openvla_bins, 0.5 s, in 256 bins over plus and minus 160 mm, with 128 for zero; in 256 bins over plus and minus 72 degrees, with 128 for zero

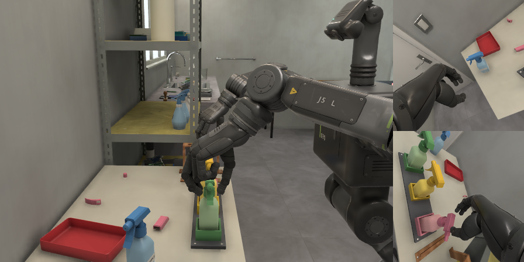R 45 28 1208, -18 88 44, -78 15 -61, 39, tips 15 19 125, 23 74 126, 6 74 125, -10 40 64, -22 39 58. L 27 110 637, -1 97 26, 100 1 -2, 27, tips 15 -26 125, 24 -68 126, 6 -68 125, -10 -41 66, -21 -39 59. Base. Camera 564, 0 -97 -26

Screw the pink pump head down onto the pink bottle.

128 128 128 128 60 109 104 128 128 128 128 128 128 128 128 128 128 128 129 128 128 128 128 128 128 128 128 128 71 128 128 128 128 128 128 128 128 128 128 128 128 128 128 128 128 128 128
